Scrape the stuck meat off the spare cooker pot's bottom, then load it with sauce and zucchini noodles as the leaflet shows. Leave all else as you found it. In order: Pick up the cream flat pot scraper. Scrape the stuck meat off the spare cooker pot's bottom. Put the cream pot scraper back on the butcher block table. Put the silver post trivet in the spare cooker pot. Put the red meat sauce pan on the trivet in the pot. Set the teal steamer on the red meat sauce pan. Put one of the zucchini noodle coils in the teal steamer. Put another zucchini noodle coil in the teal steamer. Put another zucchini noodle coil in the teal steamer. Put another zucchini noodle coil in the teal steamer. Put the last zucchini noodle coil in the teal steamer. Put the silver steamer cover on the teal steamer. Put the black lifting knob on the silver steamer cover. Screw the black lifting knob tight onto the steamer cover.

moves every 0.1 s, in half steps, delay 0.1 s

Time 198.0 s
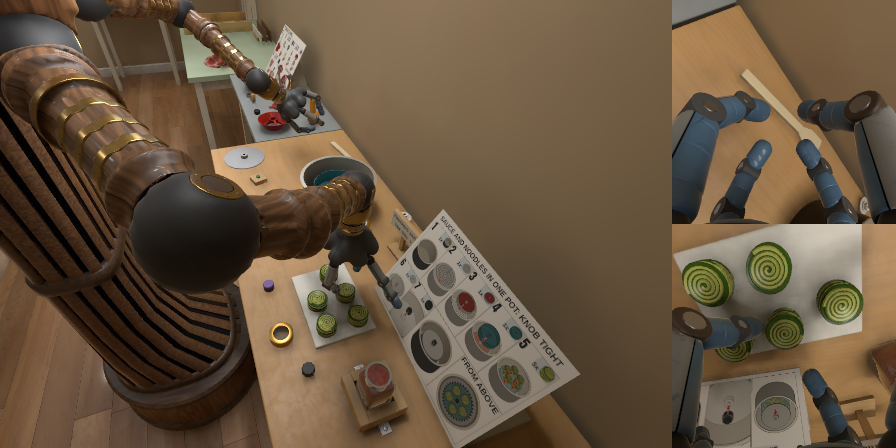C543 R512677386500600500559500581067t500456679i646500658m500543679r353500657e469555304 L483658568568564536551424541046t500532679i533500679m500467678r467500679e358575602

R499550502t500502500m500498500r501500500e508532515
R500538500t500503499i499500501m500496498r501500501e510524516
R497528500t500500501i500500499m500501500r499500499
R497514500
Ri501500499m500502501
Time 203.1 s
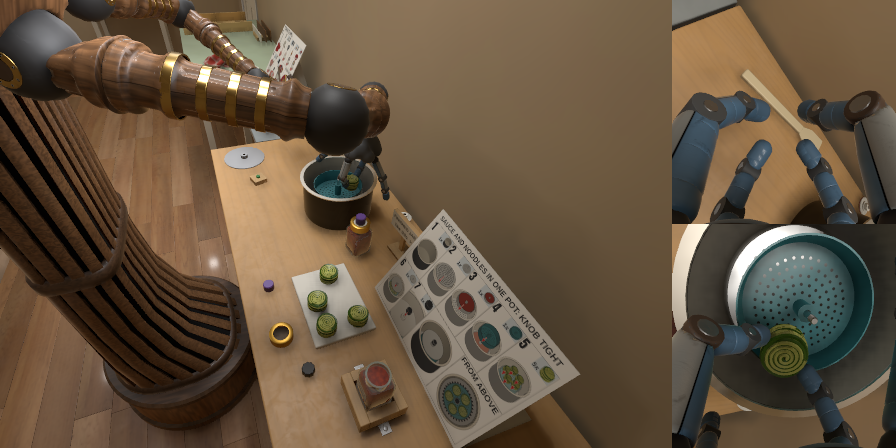C543 R517666477486599508554500584047t500468679i632500668m500534679r369500668e499564375 L483658568568564536551424541046t500532679i533500679m500467678r467500679e358575602

R497550497i506500496r494500497e495528515
R497538497i503500498r497500498e495526512
R500520497t500501500i498500501m500499500r502500501e496516507
R500506497t500500499i496500502m499501500r505500502e499506507
Rt500500499i497500502m498503500
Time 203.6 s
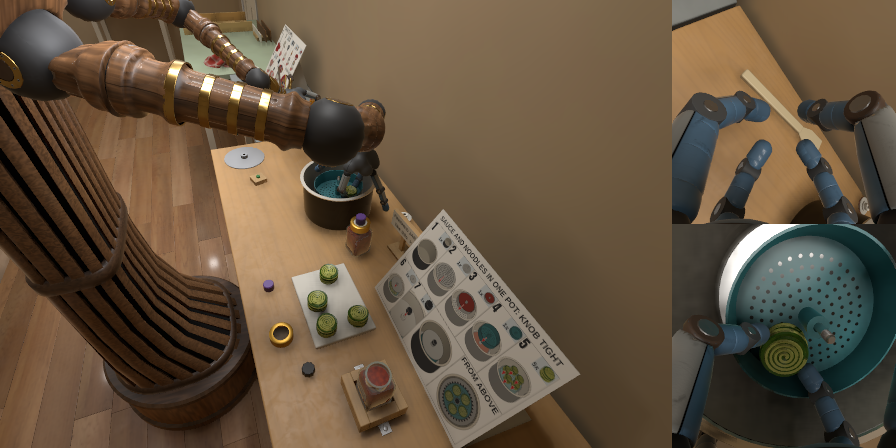C543 R516675477487599509554499584047t500466680i635500666m502533678r366500666e498568377 L483658568568564536551424541046t500532679i533500679m500467678r467500679e358575602

Rt500499499m498504500
Rt500498500m498505501
hold
Rm497507502
Rm496508502
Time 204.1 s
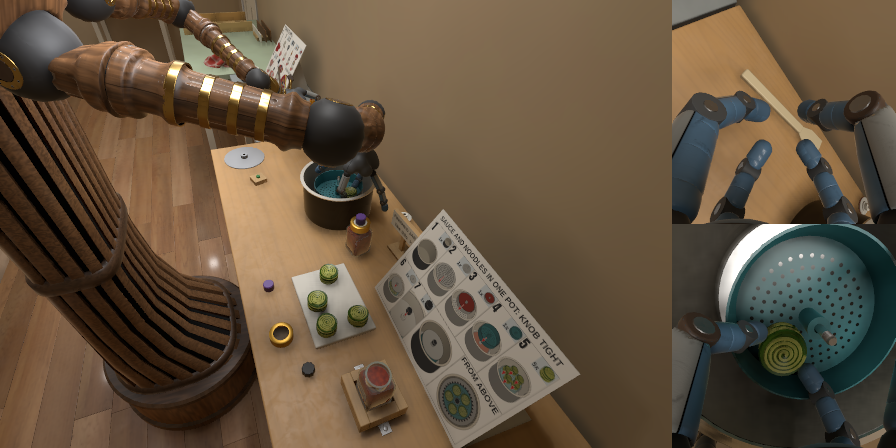C543 R516675477487599509554499584050t500464679i633500668m502533678r368500667e498568376 L483658568568564536551424541046t500532679i533500679m500467678r467500679e358575602

Rm496509502
hold
Rm496509502
Rm496508502
Rm496508502
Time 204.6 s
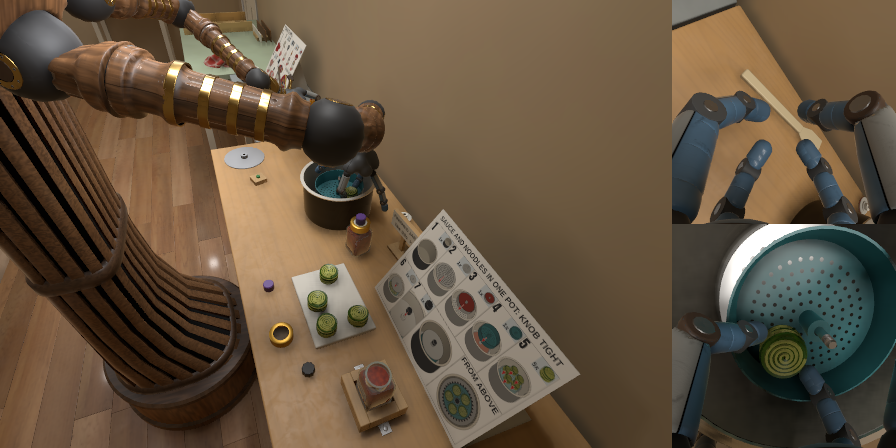C543 R516675477487599509554499584054t500464679i633500668m501537678r368500667e498568376 L483658568568564536551424541046t500532679i533500679m500467678r467500679e358575602

R501484498m496508502
R501462498
R500440494500498497500t500499500i501500500m498504501r499500500e507464495
R496426489501492493500t500497500i507500495m502497500r493500496e507452485
R489426470502484488500t500493500i509500493m503500499r490500493e504450461
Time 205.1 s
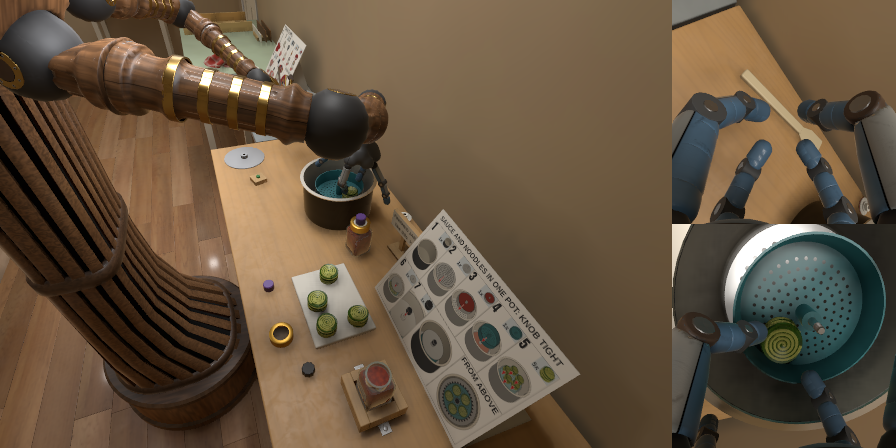C543 R517666477489599509553498585061t500463679i634500667m497544680r367500667e499564375 L483659568568564536551424541046t500532679i533500679m500467678r467500679e358575602

R484438447504476483500i509500493r492500494e499450439
R482454429504472480500i507500495m501501499r493500495e492456423
R479468419503472481500i504500497e488462424
R479480414499472486500r498500498e484466423
R479486408494470492500i501500499e482470432 Le507502498
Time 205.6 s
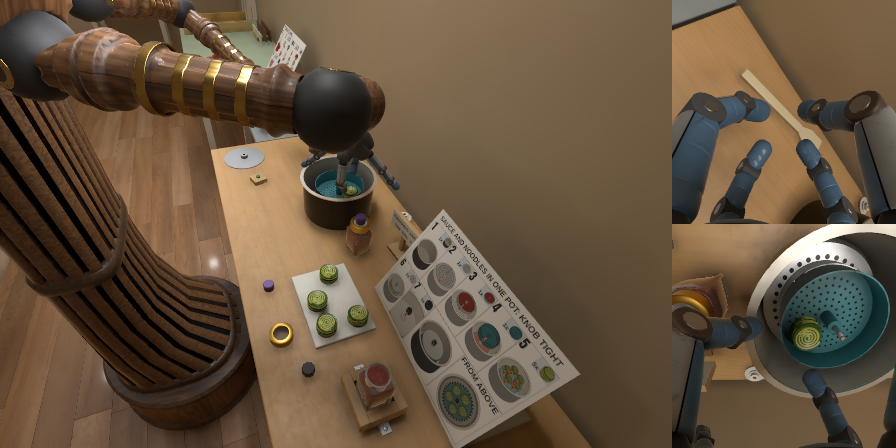C543 R513653460504599511530489595067t500457679i645500659m500543679r354500658e498550357 L483659568568564536551424541046t500532679i533500679m500467678r467500679e358575602

R480490407491470498500r499500499e483470440
R478496405487470502500r497500497e482472448
R480498407486470507500r497500497e482476456
R478502405488470508500r495500496e479482453
R477508404492478506500r497500497e473490443
